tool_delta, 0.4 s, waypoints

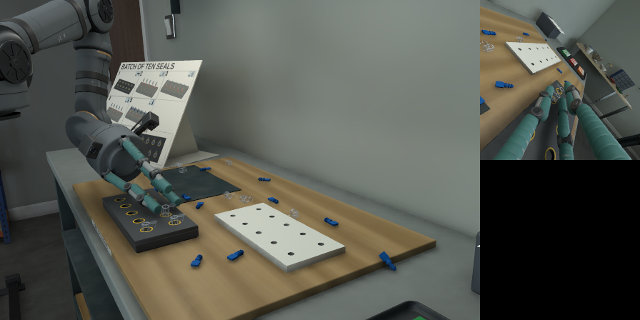R -132 218 632, 63 28 -73, 15 -96 -24, 27. Base. Camera 278, -1 25 97, 100 4 0

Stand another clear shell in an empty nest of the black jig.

R500496498494500499498 B500500500
